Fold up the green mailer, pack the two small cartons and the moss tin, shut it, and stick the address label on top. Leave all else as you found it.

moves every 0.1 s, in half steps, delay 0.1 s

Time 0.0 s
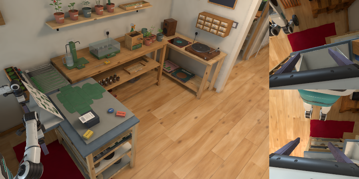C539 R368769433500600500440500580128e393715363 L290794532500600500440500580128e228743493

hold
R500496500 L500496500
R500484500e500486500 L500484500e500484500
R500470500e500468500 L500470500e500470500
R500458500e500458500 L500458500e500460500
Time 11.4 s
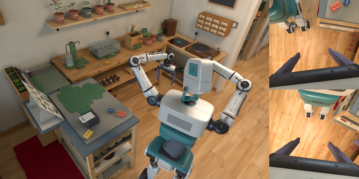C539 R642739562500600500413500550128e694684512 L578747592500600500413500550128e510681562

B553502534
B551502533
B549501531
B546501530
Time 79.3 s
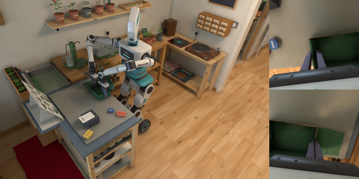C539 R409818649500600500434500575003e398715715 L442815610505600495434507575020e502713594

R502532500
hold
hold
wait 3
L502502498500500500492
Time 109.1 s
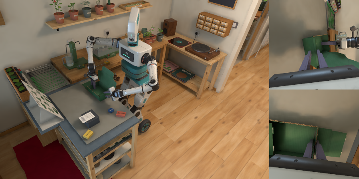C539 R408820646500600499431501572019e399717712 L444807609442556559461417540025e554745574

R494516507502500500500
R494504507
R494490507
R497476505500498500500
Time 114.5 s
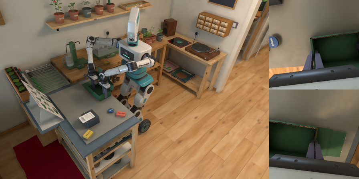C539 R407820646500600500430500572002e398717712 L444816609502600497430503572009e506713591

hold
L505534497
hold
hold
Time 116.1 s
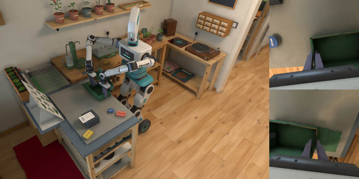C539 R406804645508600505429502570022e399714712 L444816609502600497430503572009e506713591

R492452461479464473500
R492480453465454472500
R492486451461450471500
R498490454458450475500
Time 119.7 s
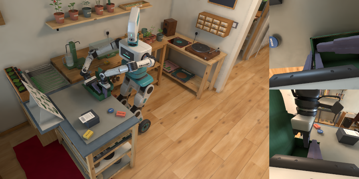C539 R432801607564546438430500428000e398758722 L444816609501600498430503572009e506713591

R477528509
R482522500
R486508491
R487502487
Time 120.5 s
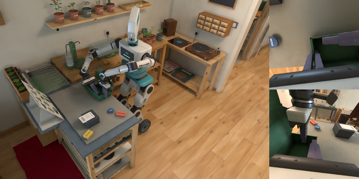C539 R427804606562547437429500430000e398759721 L444816609501600497430503572009e506713591

R521488509497488495500
R526482502493472492500
R527478488490462488500
R534488477492470488500
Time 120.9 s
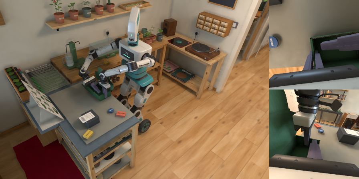C539 R432801607573542446440500420000e399760718 L444816609502600497430503572009e506713591

R537502471497486495500
R523516480
R504524491500500500500
R497526495
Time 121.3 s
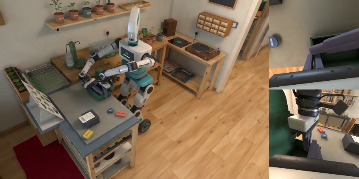C539 R438801603579538452449500414000e405762705 L444816609501600497430503572009e506713591

R498528498
R496528499
R496528501
hold
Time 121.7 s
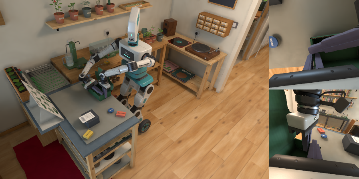C539 R439802602580536452449499414000e407763704 L444816609501600497430503572009e505713591

hold
hold
R488504508505502503500 L505532497493500492504
R481488510507508506500 L505530497
R470490514510526510500 L505524497495500493500
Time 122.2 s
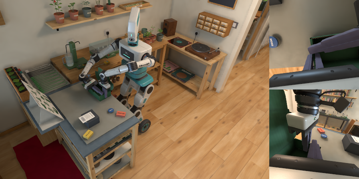C539 R439801602580536452448500414000e406763705 L444816609501600498430503572009e506713591

R468504514511540515500e455470593 L502514498497500495504
R476522509508534510500 L500504500498500498500
R481530502505518505500 L500498500500500498500
R484522497 L500496500
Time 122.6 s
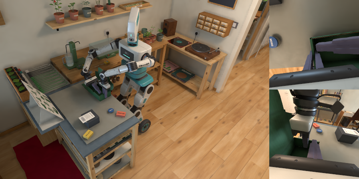C539 R433802605563546438430500429000e398759720 L444816609501600497430503572009e506713591

R487508493 L500500500499500496504
R490502490 L500502500498500498500
R490502490
hold
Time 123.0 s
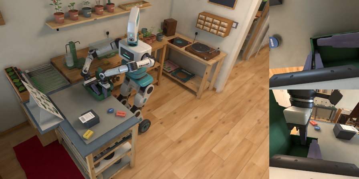C539 R430805603562547437428500430000e399759719 L444816609501600498431503572009e506713591

hold
hold
L502502500
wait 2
R497500497
R495502495
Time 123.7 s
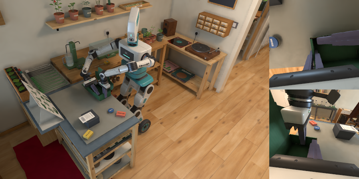C539 R429805603562547437429500430000e399759718 L443816608501600498431502572009e506713591

hold
L502504500
L502508500
L502514500
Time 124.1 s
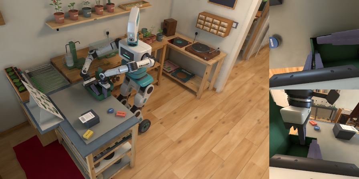C539 R429805603562547437429500430000e399759718 L443816608501600498431502572009e506713591

L502518500497500495500
R498496500 L502520500
R506490510498496498500
R516486522497488495500
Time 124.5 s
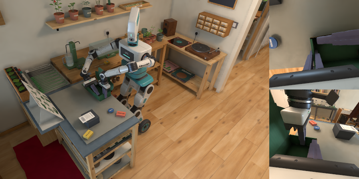C539 R429804603562547437429500430000e399759718 L443817608501600498431502572009e506714590

R517480516494472490500
R520474504490460488500
R529484488492470490500
R534500477495486495500
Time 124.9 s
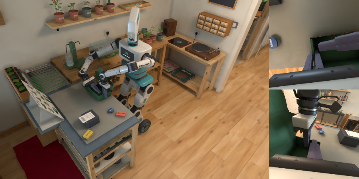C539 R433800606575541448443500418000e402760712 L443817608501600498431502572009e506714590

R522516482498494498500
R508522493
R498524498
R496528499
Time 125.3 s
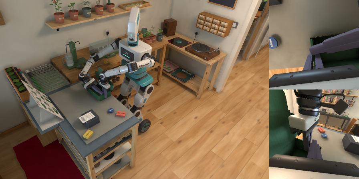C539 R438801602580537453449500414000e406762705 L443817608501600498431502572009e506714590

R496528501
L502520500
hold
hold
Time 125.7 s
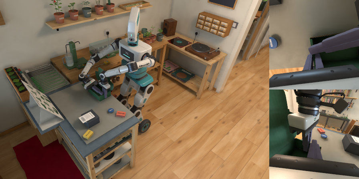C539 R438802602581535452449499414000e407763704 L443817608501600498431502572009e506714590

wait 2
L502516500497500495506
L500512500
R495528503
R495530503
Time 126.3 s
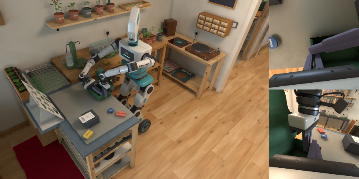C539 R438802602581535452449499414000e407763704 L443817608501600498431502572009e506714590

hold
hold
hold
hold
hold
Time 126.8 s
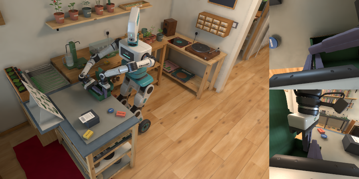C539 R438802602581534452449499414000e407763704 L443817608501600498431503572009e506714591

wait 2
L500506500500500498513
L500500500502500500500
L500498500
hold
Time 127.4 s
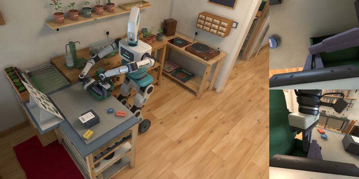C539 R438802602581534452449500414000e407764704 L443817608500600499431501572009e506714590

hold
hold
hold
R493528505
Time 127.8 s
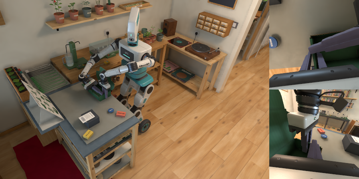C539 R438802602581534452449499414000e407764704 L444816609501600498431502572022e506714590

R486516507
R477500511
R470486514
R477476511
R489480506 L500500500
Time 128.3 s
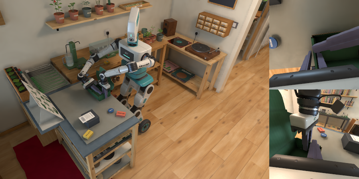C539 R435800604580537453449500414000e405762705 L443816608501600498431502572023e506714590

hold
hold
hold
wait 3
R502500500 L502502500
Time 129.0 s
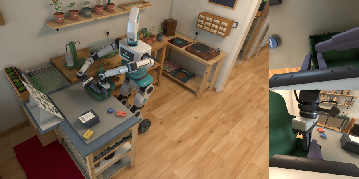C539 R433798604580537453449500414000e404760706 L443816608501600498431502572023e506714590

hold
hold
L500500500500498500497
L500500500500500500509
L500500500500500500500
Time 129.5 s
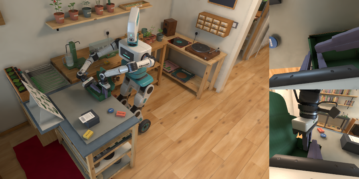C539 R434798604580537453449500414000e404760706 L443816609501600499430502572023e506713590

hold
hold
hold
R477496520511510498500
R451492538523518499500
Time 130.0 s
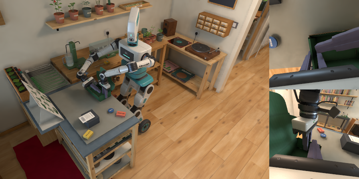C539 R434798604580537453449500414000e404760706 L443816609501600499430502572022e506713590

R426488556535526499500e462456563
R419486562544532497540e463444568
R435492553551536499540
R458498540555538502540
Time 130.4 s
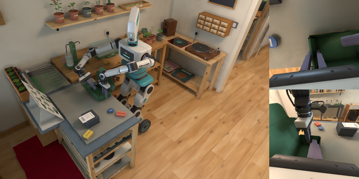C539 R419795615570549449433521428000e396752720 L443816609501600499430502572022e506713590

R473500531557538502536
R477502530559540503500
R478502528558540505500
R477500530556538504500
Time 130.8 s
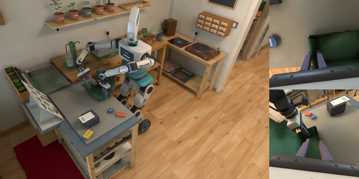C539 R411795623555571456416543466044e393738725 L443816609501600499430502572022e506714590

R479498532556538504500
R481500533558540505500
R486504538553544510500
R491510543545548518500
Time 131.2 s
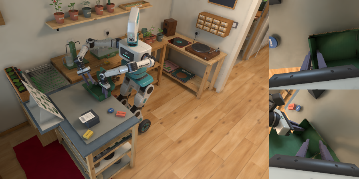C539 R406795631539590480411543518044e395724717 L443816609501600499430502572022e506714590

R496514546542550525500
R500518547539550529500e517444487
R502524546532546530500
R503532544525540526500
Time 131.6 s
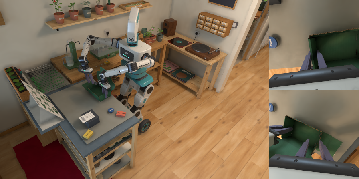C539 R405798640519598496419518555044e398715716 L443816609501600499430502572022e506714590

R504550528510526521500
R508566512497510514486
R507562504494502509500
R506548499495500505460
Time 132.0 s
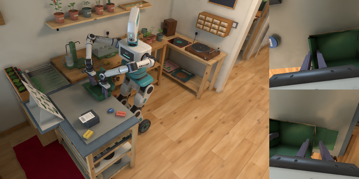C539 R406809646502600502430500572044e399712714 L443816609501600499430502572022e506714590

R505526497498500502460
R502508498500500500460
hold
R500498500500500500464
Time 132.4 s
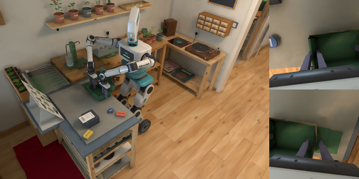C539 R407815646500600500430500572025e399715713 L443816609501600499430502572022e506714590

hold
R500502500
R500508500
R498516498
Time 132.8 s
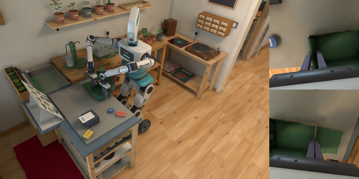C539 R407815646500600500431500572002e399715713 L443816609501600499430502572022e506714590

R498524498
R497530497
R496532499
hold
